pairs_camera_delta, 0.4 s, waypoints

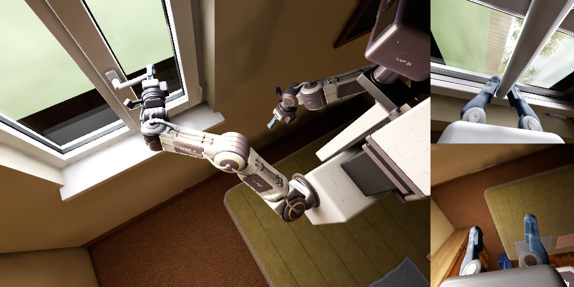R 260 -91 876, 0 39 92, 87 -45 19, 72. L -205 -232 690, -19 -90 38, 1 -39 -92, 7. Base. Camera 2161, 0 -39 -92

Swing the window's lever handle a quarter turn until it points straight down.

R: position x=-1 y=-1 z=+0 | L: position x=-12 y=+24 z=+43 rotation rx=-13.0 ry=-21.3 rz=+8.8 grip=-7 | base forward=+0 left=+0 turn_left=+0.0
